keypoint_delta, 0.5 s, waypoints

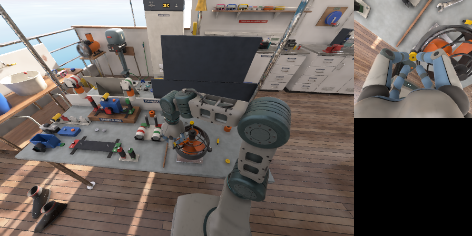R -19 535 361, 0 100 1, 99 0 -17, 31, tips 0 -26 157, 25 0 157, 0 25 157, -24 0 157. Base. Head 9 45. Camera 733, 0 71 71, 100 0 0

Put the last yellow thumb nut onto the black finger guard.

R502482501491500496509500500t500496500i505500500m500504500r495500500 B500500500 E498500
